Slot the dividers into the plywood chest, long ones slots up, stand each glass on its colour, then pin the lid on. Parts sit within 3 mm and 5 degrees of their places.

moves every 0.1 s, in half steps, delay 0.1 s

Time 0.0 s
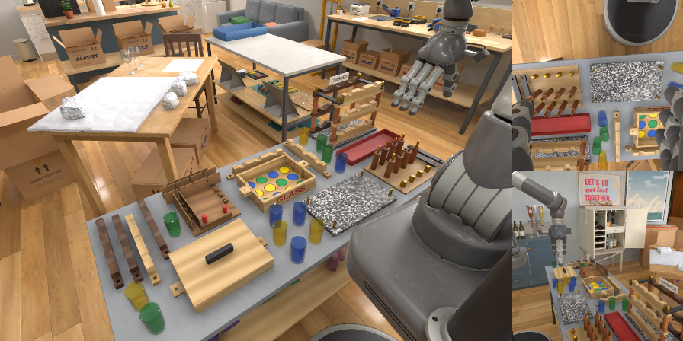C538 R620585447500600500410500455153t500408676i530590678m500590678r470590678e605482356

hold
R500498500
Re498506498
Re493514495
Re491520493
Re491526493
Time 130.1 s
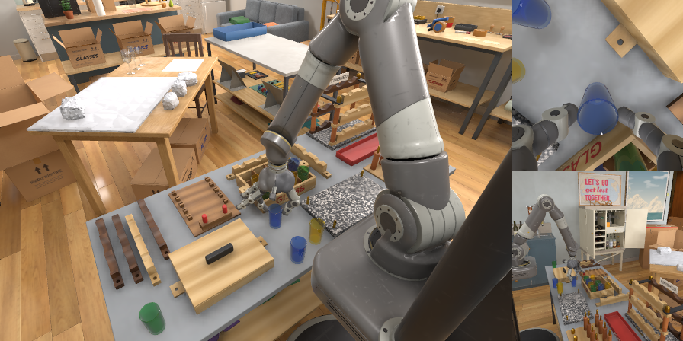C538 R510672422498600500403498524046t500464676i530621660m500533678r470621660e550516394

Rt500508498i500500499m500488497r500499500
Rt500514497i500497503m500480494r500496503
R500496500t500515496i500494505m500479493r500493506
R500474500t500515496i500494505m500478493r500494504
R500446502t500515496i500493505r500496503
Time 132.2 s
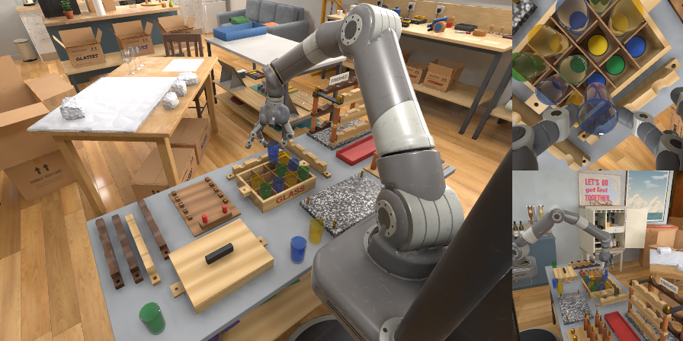C538 R511651491497600500402498521042t500466675i530596676m500531678r470597676e557534417

hold
hold
R498526500500498498500
R498552500
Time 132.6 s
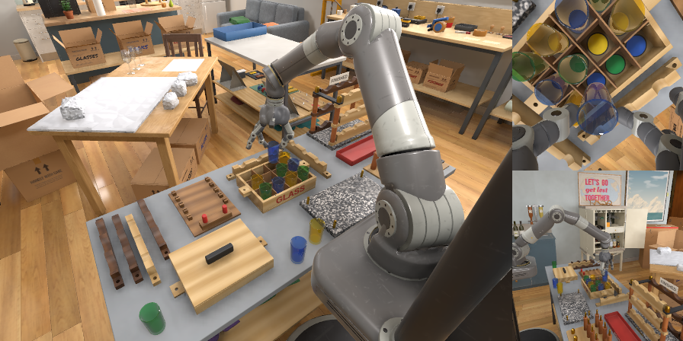C538 R511651492497600501402497521042t500466675i530595676m500531678r470595676e557534417

R498572500500498500500
R500574500
R502556498
R500534498t500511497i500499500m500483495e504516512
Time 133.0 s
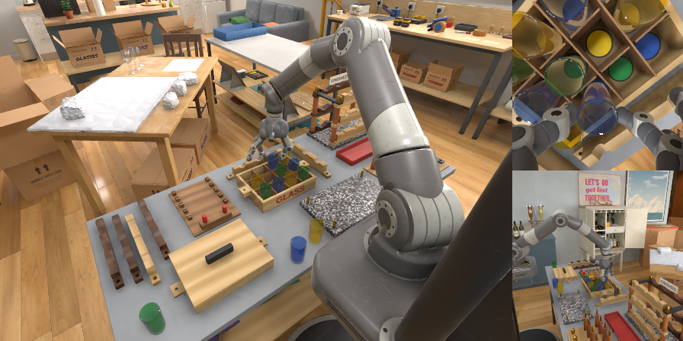C538 R510667491498600500402498520042t500466675i530595676m500531678r470595676e555541422

R500514500t500504499i500499500m500494499
R500504502t500499500i500501500m500501500
Rt500498500i500501500m500502500
R500500498t500497500m500503500
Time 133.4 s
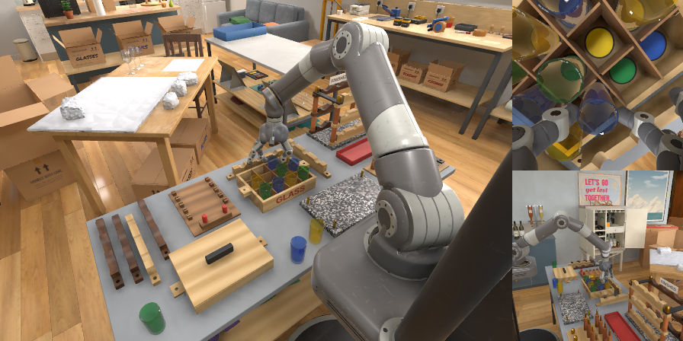C538 R510670492498600500402498520045t500465675i530595676m500533678r470595676e556543424

Rt500496500m500503500
Rt500494500i500514492m500505500r500514492
Rt500496500i500519489r500522487
Ri500523486r500523486
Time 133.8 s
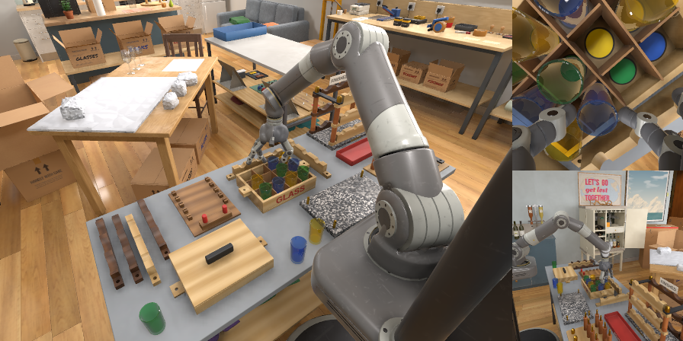C538 R510670491498600500402498520054t500460675i530602673m500537678r470601673e556543424

R500494500i500517488r500516489
R500470500i500510492r500509492
R500444500i500505496r500505495
R500434500i500505496r500503497
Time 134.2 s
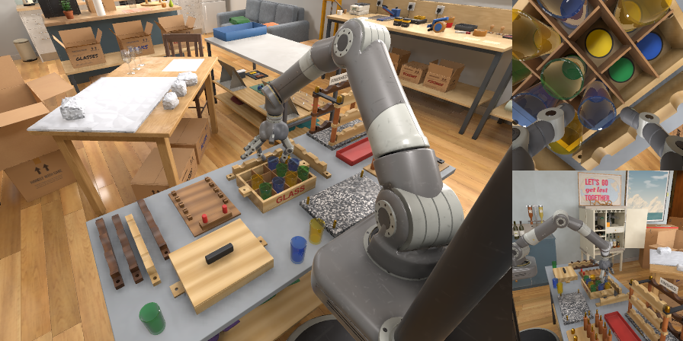C538 R510665492498600501402498520057t500459675i530620661m500539678r470621660e556542423

R500440500r500503497
R500466500r500503497
R500488500r500503497
Ri500502498r500503497
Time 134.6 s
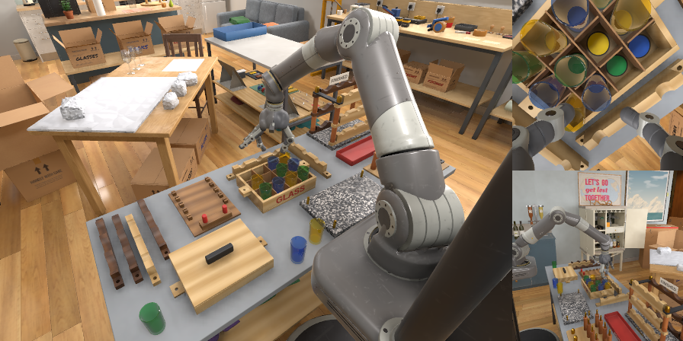C538 R510655491498600501402498520057t500459675i530623658m500539678r470618663e557536419

Rr500507494
hold
B500500506
B500500514
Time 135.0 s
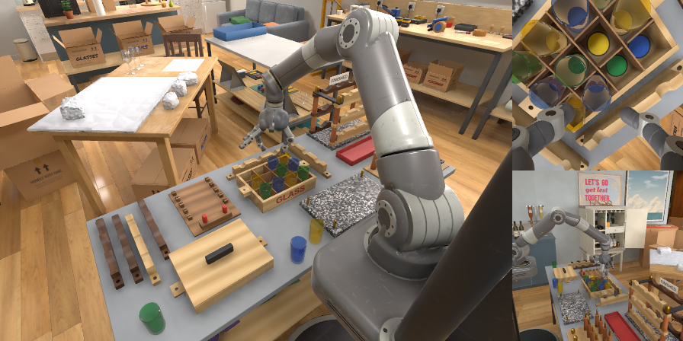C538 R510655491498600501402498520057t500459675i530623659m500539678r470623659e557536419

B500500516
B498500509
B488500502
B473500499
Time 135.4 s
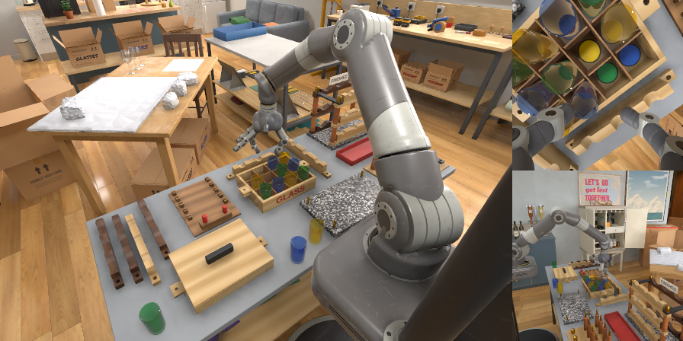C538 R505655488498600500401498516057t500459675i530623659m500539678r470625657e554536418

B460500499
B457500499
B464500499
B478500499
